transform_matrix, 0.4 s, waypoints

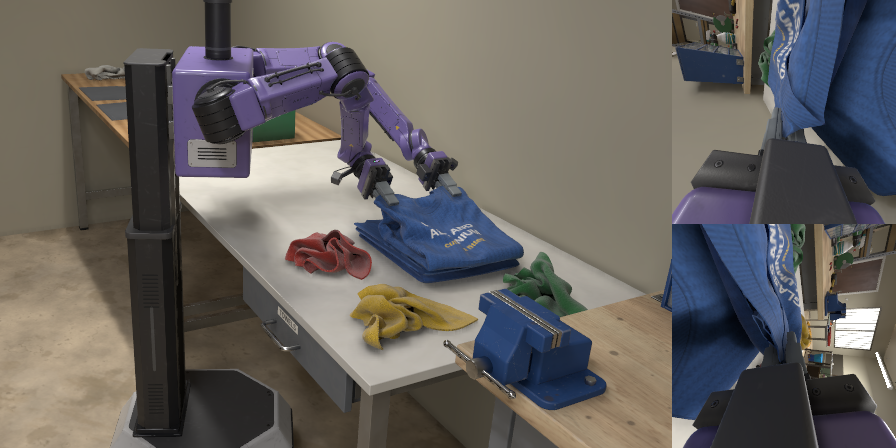R 470 -102 913, 36 -84 -39, 15 -36 92, 10. L 645 -24 912, 37 -84 -39, -16 36 -92, 10. Base. Camera 168 -1815 1546, 9 92 -37, 100 -8 5
right matrix: 0.918 0.153 0.365 0.470 0.396 -0.363 -0.843 -0.102 0.004 0.919 -0.394 0.913; gripper: 0.010
left matrix: -0.915 -0.158 0.371 0.645 -0.403 0.359 -0.842 -0.024 0.000 -0.920 -0.392 0.912; gripper: 0.010
base: 0.000 0.000 0.000

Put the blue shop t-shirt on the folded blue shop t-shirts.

right matrix: 0.917 0.172 0.360 0.457 0.399 -0.397 -0.827 -0.070 0.000 0.902 -0.433 0.877; gripper: 0.006
left matrix: -0.915 -0.173 0.364 0.631 -0.403 0.393 -0.826 0.008 -0.001 -0.903 -0.429 0.876; gripper: 0.006
